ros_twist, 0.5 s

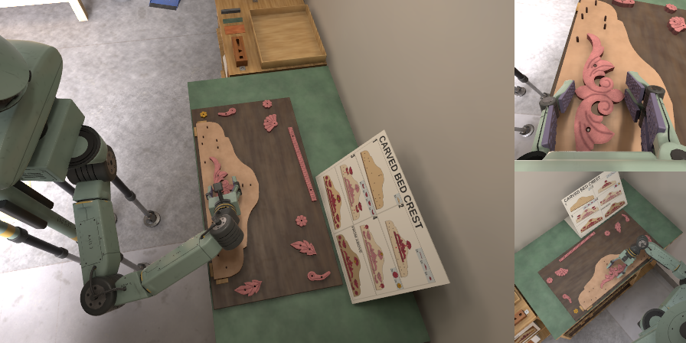R 598 -3 51, -14 78 -61, 96 26 12, 71. Base. Camera 692 -415 1004, 2 45 -90, 100 2 3

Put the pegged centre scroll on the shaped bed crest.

twist: {linear: {x: 0.000, y: 0.000, z: 0.000}, angular: {x: 0.01, y: 0.00, z: 0.00}}
gripper: {position: 0.081}
cmd_vel: {linear: {x: 0.000, y: 0.000}, angular: {z: 0.000}}
